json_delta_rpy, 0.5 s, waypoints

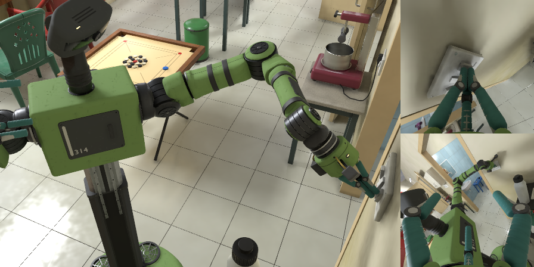R 281 -110 1534, 4 100 -7, 100 -4 -8, 102. L 552 568 1311, 58 55 -60, 38 -83 -40, 2. Camera 951 1 1990, -71 26 -66, 35 94 -1

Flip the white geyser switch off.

{"right": {"position": {"x": 1.1, "y": 0.8, "z": -0.2}, "rotation": {"roll": 0.0, "pitch": 0.1, "yaw": 0.0}}, "left": {"position": {"x": -24.4, "y": 0.3, "z": -10.2}, "rotation": {"roll": 0.0, "pitch": -0.1, "yaw": 0.0}, "grip": 0.00}}
